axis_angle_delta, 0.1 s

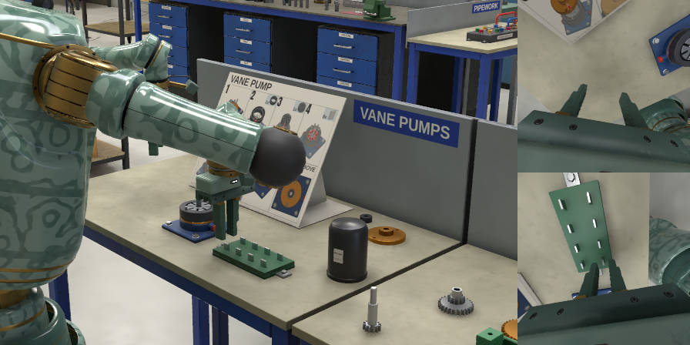R 412 -145 53, 0 -1 -100, -97 -24 0, 19. L 428 214 130, 0 0 -100, -55 -84 0, 60. Base. Camera -284 -1441 659, 48 82 -31, 86 -51 0

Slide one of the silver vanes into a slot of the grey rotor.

right position: -0.1 0.2 -0.4; rotation: 0.21 -0.11 -0.97 2.1
left position: 0.0 0.7 0.0
base: 0.0 0.0 0.0
